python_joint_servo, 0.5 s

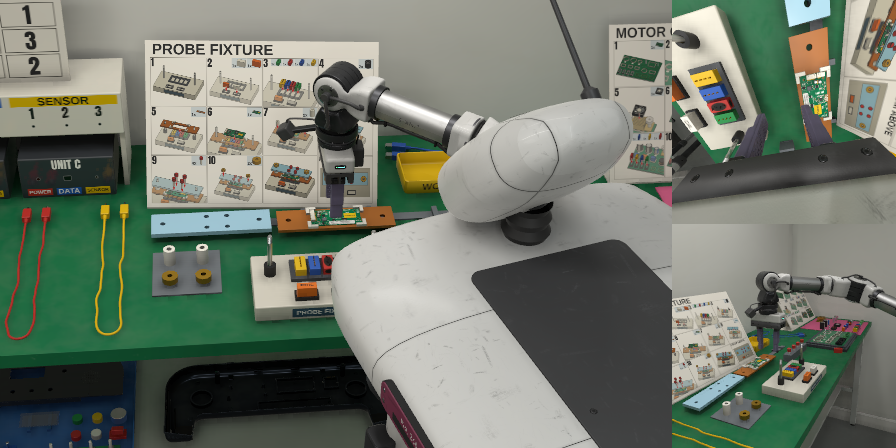R joints 49 105 -86 86 -75 95 -37, 797 -41 97, 1 0 -100, 97 -25 0, 48. Torso joints 505. Camera -642 568 1205, 74 -32 -60, -37 -93 3
arm.servo_j([0.852, 1.834, -1.502, 1.507, -1.315, 1.650, -0.639])
arm.gripper.move(0.048)
torso.move(0.505)

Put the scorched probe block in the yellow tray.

arm.servo_j([0.954, 1.857, -1.445, 1.822, -1.256, 1.620, -0.420])
